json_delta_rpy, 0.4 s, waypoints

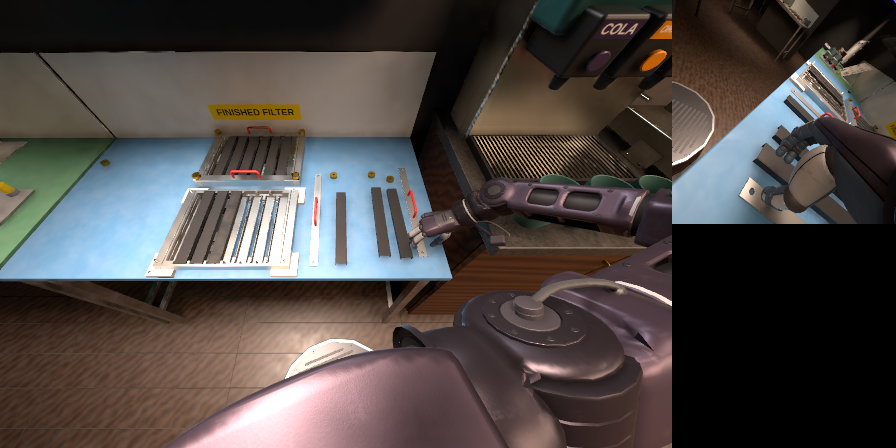R 308 -343 56, 2 3 -100, 33 94 3, 35, tips 13 15 105, 20 63 105, 5 64 105, -8 34 55, -18 33 50. Base. Head -20 56. Camera 117 -27 575, 53 -19 -83, -34 -94 0

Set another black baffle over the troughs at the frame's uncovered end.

{"arm": {"position": {"x": 11.4, "y": -0.6, "z": -1.5}, "grip": 0.47, "thumb": {"thumb_x": 0.0, "thumb_y": -2.0, "thumb_z": 0.0}, "index": {"index_x": 0.0, "index_y": 2.0, "index_z": 0.0}, "middle": {"middle_x": 0.0, "middle_y": 2.0, "middle_z": 0.0}, "ring": {"ring_x": 0.0, "ring_y": 0.0, "ring_z": -0.4}, "little": {"little_x": 0.2, "little_y": 0.0, "little_z": -0.8}}, "head": {"pan": 0.1, "tilt": -0.1}}
